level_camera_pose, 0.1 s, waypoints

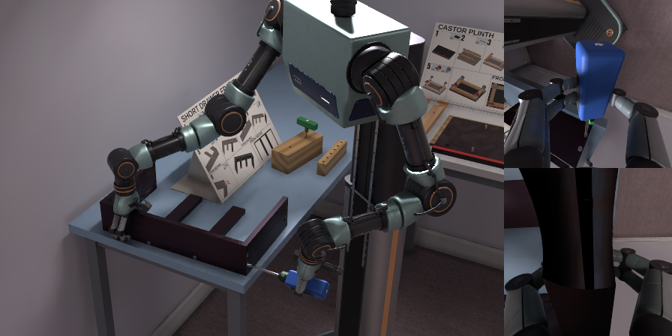R -347 1262 1761, 1 100 0, -45 0 -90, 36, tips 0 -27 129, 12 26 131, -12 26 131. L 140 1234 1518, -4 90 44, -41 39 -83, 35, tips 0 32 147, 12 -21 142, -12 -20 142. Base. Camera 1270, 0 51 86, 100 0 0
R413815690501600500455500410036t500500500i500500500m500500500 L535809629496590544459539417035t500500500i500500500m500500500 B500500500

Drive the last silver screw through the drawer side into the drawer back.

R415820691502600501455501411036i500501500m500501500 L532808630494591542458536416020t500457481i500530487m500530486
